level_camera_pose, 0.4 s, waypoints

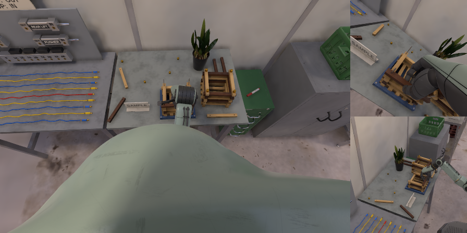R 6 747 439, -2 100 -8, -7 8 99, 13, tips 21 43 148, 29 75 148, 4 75 147, -14 49 80. Base. Camera 878, 0 90 44, 100 0 0
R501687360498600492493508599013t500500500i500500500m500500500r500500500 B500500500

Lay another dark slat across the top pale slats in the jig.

R501689360498600492493507599000t500504499i500497499m500498499
